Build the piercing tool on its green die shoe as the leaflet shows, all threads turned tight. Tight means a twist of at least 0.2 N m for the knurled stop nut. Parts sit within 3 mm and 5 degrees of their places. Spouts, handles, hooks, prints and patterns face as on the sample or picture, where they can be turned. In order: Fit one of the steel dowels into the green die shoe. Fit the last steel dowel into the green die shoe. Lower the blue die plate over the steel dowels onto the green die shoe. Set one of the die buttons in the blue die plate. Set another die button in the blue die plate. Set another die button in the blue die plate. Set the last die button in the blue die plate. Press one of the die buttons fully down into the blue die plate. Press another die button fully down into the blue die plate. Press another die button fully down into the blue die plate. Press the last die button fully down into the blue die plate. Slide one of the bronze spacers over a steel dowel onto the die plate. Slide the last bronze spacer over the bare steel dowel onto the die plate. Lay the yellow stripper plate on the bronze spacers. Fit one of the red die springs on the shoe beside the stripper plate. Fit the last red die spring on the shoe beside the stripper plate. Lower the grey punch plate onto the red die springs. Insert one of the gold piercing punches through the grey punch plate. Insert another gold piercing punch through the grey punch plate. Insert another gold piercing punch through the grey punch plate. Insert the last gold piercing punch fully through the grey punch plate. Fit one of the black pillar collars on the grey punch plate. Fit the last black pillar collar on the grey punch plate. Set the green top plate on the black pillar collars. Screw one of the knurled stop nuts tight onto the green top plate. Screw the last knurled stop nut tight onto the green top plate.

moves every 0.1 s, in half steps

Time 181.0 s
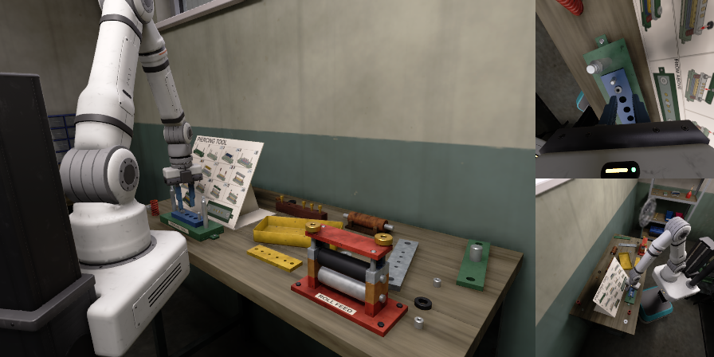C515 R434582501500600500588500548027e425444454

R582456467
R593458461
R598462457
R599468453
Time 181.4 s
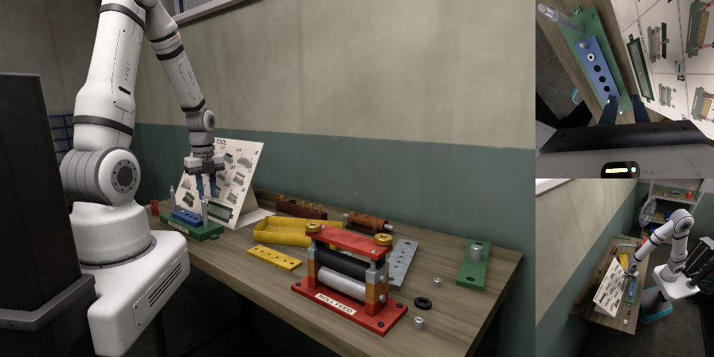C515 R454573492499600501588500548027e432440443

R599474450
R599480447
R600488445
R600494443
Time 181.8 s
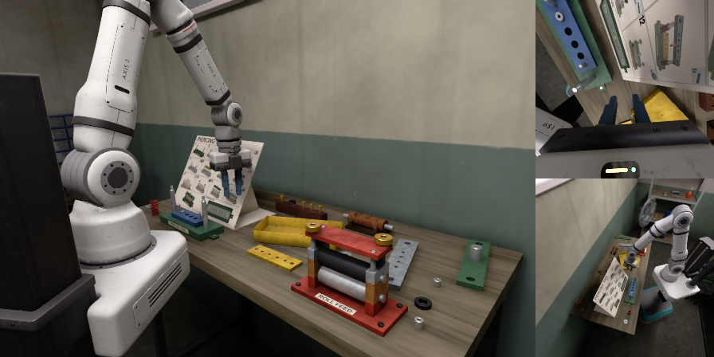C515 R475569481499600501588500548027e438438435

R598498441
R598500438
R597504437
R597508437
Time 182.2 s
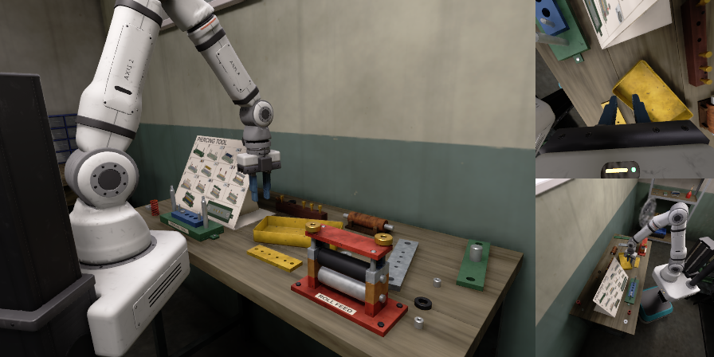C515 R496570468500600501588500548027e447440431

R595510439
R595512439
R595514436
R594516434
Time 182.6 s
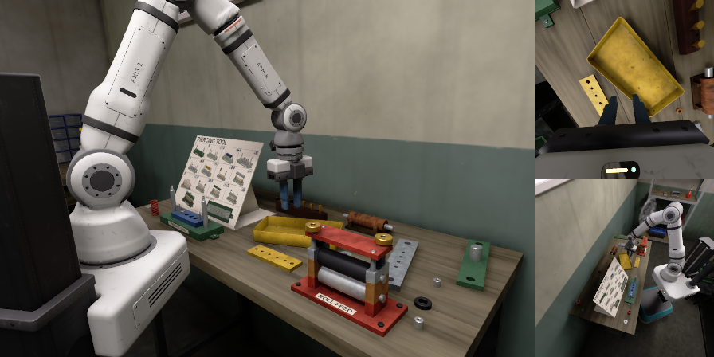C515 R516572454500600501588500548027e459443428

R594516434
R594516434
R592518433
R591520432
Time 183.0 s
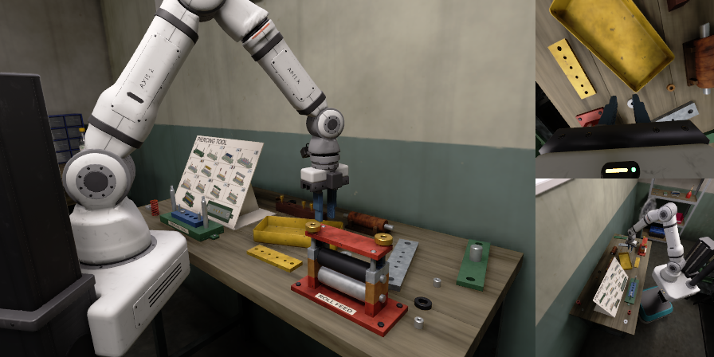C515 R536576440500600501588500548027e471449423

R591520432
R590520433
R588520432
R587520430
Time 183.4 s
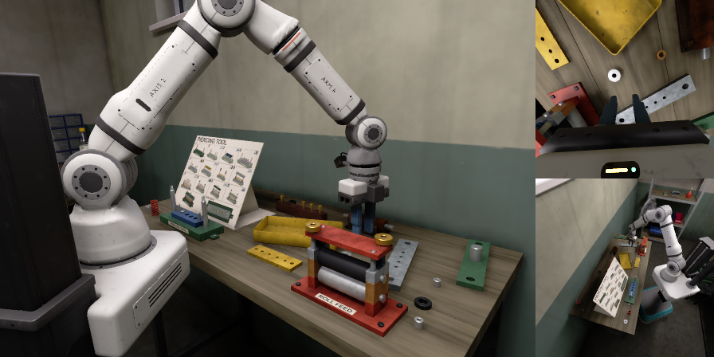C515 R555580425500600500588500548027e484458417

R587520428
R587520428500500500500
R585520429
R578520434
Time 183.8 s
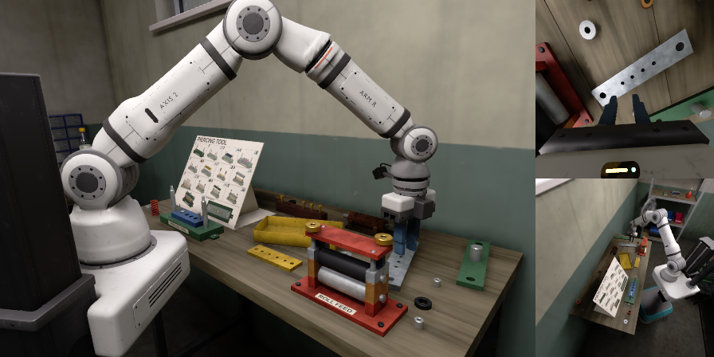C515 R573584410499600501588500548027e496470409

R566516441
R551512454
R536508470
R521506484
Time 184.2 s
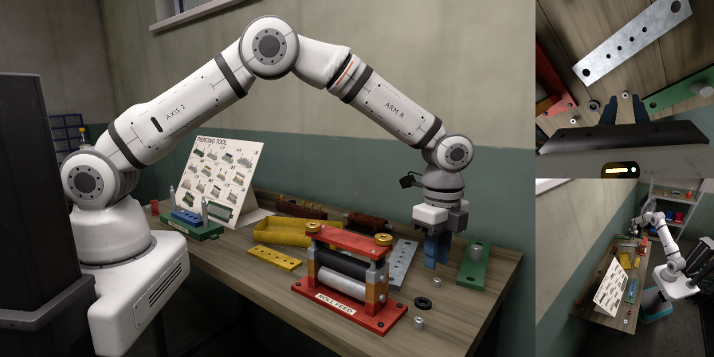C515 R583586401500600501587500548027e503480404

hold
hold
hold
hold
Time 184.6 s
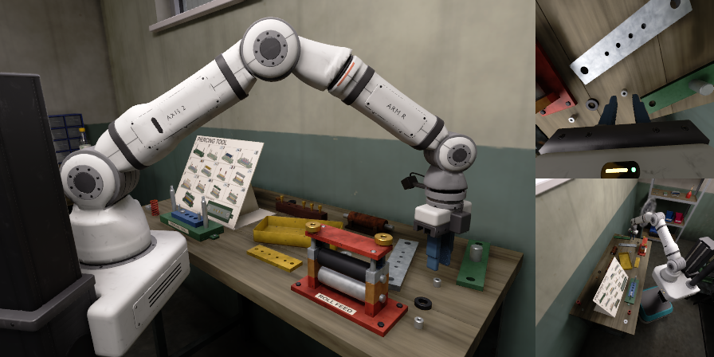C515 R584587401500600500587500548027e504481404

R500520500
R499542499
R499546499
R500534500
